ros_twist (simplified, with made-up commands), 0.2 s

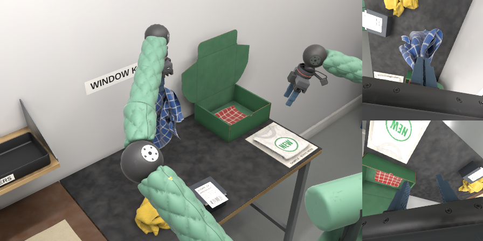R 609 -431 315, 24 25 -94, -72 70 0, 54. L 873 16 421, 0 -1 -100, 100 0 0, 2. Base. Camera -198 761 1223, 63 -50 -59, -63 -78 -2

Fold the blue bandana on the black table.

right_twist: {linear: {x: 0.000, y: 0.000, z: 0.000}, angular: {x: 0.00, y: 0.00, z: 0.00}}
right_gripper: {position: 0.054}
left_twist: {linear: {x: 0.000, y: 0.000, z: 0.000}, angular: {x: 0.00, y: 0.00, z: 0.00}}
left_gripper: {position: 0.000}
cmd_vel: {linear: {x: 0.000, y: 0.000}, angular: {z: 0.00}}
